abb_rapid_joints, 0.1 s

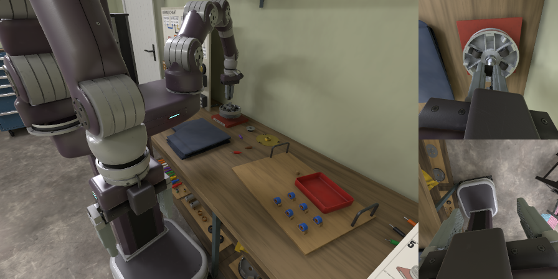R joints -3 15 26 114 0 25 3, 375 -170 236, 0 0 -100, 0 -100 0, 94. L joints 112 49 24 66 0 41 44, -123 642 150, 0 1 -100, 40 92 1, 14. Torso joints 796. Base. Camera 627 -252 555, -61 60 -51, 70 72 1
T_ROB_R: MoveAbsJ [-3.1,14.6,26.4,114.0,0.0,25.0,3.2], vmax, fine, tool0;
T_ROB_R: g_MoveTo 94.0;
T_ROB_L: MoveAbsJ [112.0,49.0,24.2,65.7,0.1,40.6,44.1], vmax, fine, tool0;
T_ROB_L: g_MoveTo 14.0;
Set_torso [796.0];
Set_base [0.0,0.0,0.0];

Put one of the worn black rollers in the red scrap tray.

T_ROB_R: MoveAbsJ [-3.1,14.6,26.4,114.0,0.0,25.1,3.1], vmax, fine, tool0;
T_ROB_L: MoveAbsJ [108.0,43.1,28.0,72.6,-0.2,36.4,38.9], vmax, fine, tool0;
T_ROB_L: g_MoveTo 0.3;
Set_base [0.0,0.1,0.0];
